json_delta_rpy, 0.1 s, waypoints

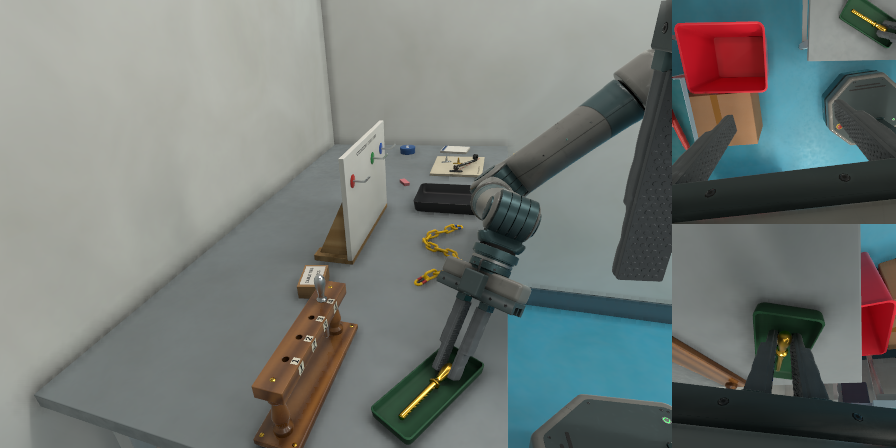R 519 230 21, 35 49 -80, -81 59 0, 18. L 422 554 385, 0 0 -100, 0 -100 0, 128. Camera 540 725 530, 24 -86 -45, -97 -22 -9

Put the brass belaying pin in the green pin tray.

{"right": {"position": {"x": -0.4, "y": 0.2, "z": -0.9}, "rotation": {"roll": -0.4, "pitch": 0.1, "yaw": 0.4}, "grip": 0.24}, "left": {"position": {"x": -0.1, "y": -0.1, "z": -0.2}, "rotation": {"roll": 0.1, "pitch": 0.0, "yaw": 0.0}}}
